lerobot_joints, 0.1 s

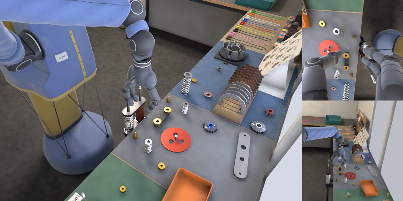R joints 140 26 -125 103 -72 40 -19, 731 -142 178, 0 0 -100, -100 3 0, 57, tips 0 -40 176, 15 39 178, -15 39 178. Torso joints 459. Base. Camera 1088 -664 782, -38 63 -68, 84 54 3
{"j1.pos": 139.8, "j2.pos": 26.2, "j3.pos": -124.6, "j4.pos": 103.3, "j5.pos": -71.7, "j6.pos": 39.7, "j7.pos": -18.6, "grip.pos": 37, "thumb_x.pos": 0.0, "thumb_y.pos": -40.4, "thumb_z.pos": 176.4, "index_x.pos": 15.2, "index_y.pos": 39.1, "index_z.pos": 177.7, "middle_x.pos": -15.2, "middle_y.pos": 38.9, "middle_z.pos": 178.1, "t1.pos": 459.0, "forward.pos": 0.0, "left.pos": 0.0, "turn_left.pos": 0.0}

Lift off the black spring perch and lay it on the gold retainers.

{"j1.pos": 142.0, "j2.pos": 25.4, "j3.pos": -122.1, "j4.pos": 106.3, "j5.pos": -71.5, "j6.pos": 42.2, "j7.pos": -14.1, "grip.pos": 38, "thumb_x.pos": 0.0, "thumb_y.pos": -40.5, "thumb_z.pos": 176.3, "index_x.pos": 15.2, "index_y.pos": 39.2, "index_z.pos": 177.7, "middle_x.pos": -15.2, "middle_y.pos": 39.1, "middle_z.pos": 178.1, "t1.pos": 460.0, "forward.pos": 0.0, "left.pos": 0.0, "turn_left.pos": 0.0}
